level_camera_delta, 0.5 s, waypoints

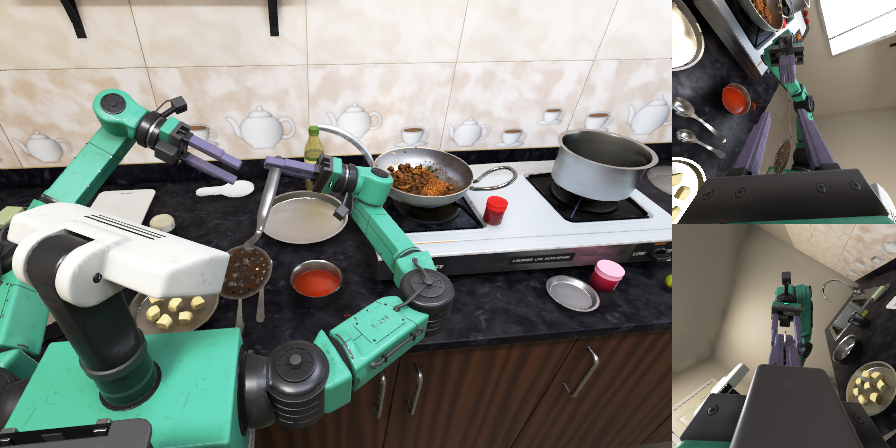R -124 389 707, -94 -30 -14, -33 87 36, 1. L -193 387 671, 89 43 -15, 36 -86 -35, 40. Camera 710, 1 61 80, 100 -2 0

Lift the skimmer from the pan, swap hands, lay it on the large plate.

R473501491496488500499 L506500502496499500500
